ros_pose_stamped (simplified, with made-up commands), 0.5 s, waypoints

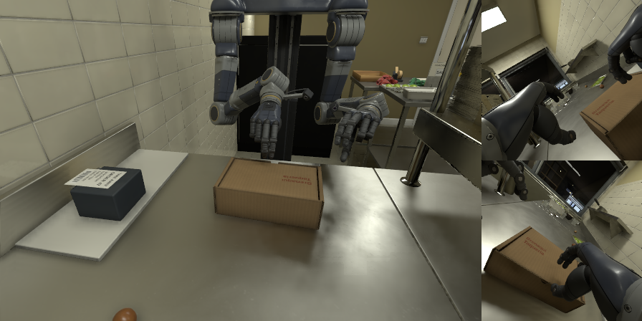R 490 -10 112, 35 -3 -94, 94 -6 35, 41, tips 15 18 124, 24 75 125, 6 73 125, -10 40 66, -21 39 60. L 527 168 151, 67 -33 -67, -60 29 -75, 72, tips 16 -3 124, 24 -90 125, 7 -90 125, -9 -41 66, -21 -39 59. Base. Camera 1100 17 404, -87 -15 -46, -17 99 0
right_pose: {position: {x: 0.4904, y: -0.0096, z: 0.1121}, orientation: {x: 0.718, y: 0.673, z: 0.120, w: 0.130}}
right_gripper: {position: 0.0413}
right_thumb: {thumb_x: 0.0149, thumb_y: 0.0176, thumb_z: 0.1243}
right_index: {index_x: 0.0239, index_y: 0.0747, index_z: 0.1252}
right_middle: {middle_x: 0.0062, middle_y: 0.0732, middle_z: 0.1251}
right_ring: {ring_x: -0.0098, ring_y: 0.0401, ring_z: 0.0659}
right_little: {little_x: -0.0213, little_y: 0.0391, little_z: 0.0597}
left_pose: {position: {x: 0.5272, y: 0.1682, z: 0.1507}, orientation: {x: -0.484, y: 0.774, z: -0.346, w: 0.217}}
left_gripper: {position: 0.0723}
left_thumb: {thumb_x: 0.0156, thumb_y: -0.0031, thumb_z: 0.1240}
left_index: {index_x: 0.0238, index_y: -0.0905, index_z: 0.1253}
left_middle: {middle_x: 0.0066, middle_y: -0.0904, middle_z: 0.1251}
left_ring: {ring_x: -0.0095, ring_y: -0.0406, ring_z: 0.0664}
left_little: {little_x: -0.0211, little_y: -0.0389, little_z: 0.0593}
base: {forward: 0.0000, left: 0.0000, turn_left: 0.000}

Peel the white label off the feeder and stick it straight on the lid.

right_pose: {position: {x: 0.5080, y: -0.1274, z: 0.1435}, orientation: {x: 0.717, y: 0.657, z: 0.154, w: 0.174}}
right_gripper: {position: 0.0263}
right_thumb: {thumb_x: 0.0155, thumb_y: 0.0284, thumb_z: 0.1234}
right_index: {index_x: 0.0234, index_y: 0.0660, index_z: 0.1247}
right_middle: {middle_x: 0.0062, middle_y: 0.0676, middle_z: 0.1251}
right_ring: {ring_x: -0.0100, ring_y: 0.0399, ring_z: 0.0653}
right_little: {little_x: -0.0207, little_y: 0.0390, little_z: 0.0591}
left_pose: {position: {x: 0.5268, y: 0.1678, z: 0.1503}, orientation: {x: -0.484, y: 0.774, z: -0.346, w: 0.217}}
left_gripper: {position: 0.0725}
left_thumb: {thumb_x: 0.0157, thumb_y: -0.0028, thumb_z: 0.1241}
left_index: {index_x: 0.0237, index_y: -0.0906, index_z: 0.1251}
left_middle: {middle_x: 0.0066, middle_y: -0.0906, middle_z: 0.1251}
left_ring: {ring_x: -0.0095, ring_y: -0.0406, ring_z: 0.0666}
left_little: {little_x: -0.0209, little_y: -0.0389, little_z: 0.0592}
base: {forward: 0.0000, left: -0.0001, turn_left: 0.000}
